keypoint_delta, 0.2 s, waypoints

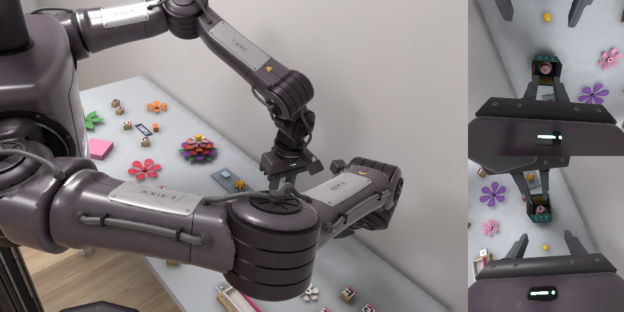R 219 623 594, -27 79 56, 90 0 44, 75. L 157 631 684, 0 100 0, -90 0 -43, 30. Base. Camera 733, 4 61 79, 100 -7 0

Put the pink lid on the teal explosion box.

R501501498500499501500499501 L501500498501501501501501501 B493512516
